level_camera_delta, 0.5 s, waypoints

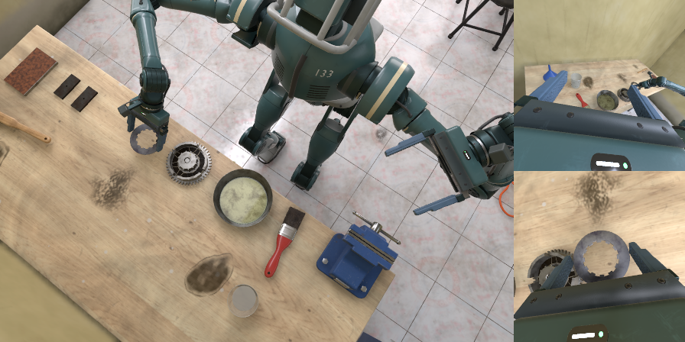R -340 1045 401, -32 83 -46, -82 0 57, 102. L 280 661 168, -89 29 -34, -37 -6 93, 110. Camera 1130, 0 96 27, 100 0 0

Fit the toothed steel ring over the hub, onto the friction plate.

R566480467500462500495 L500500500
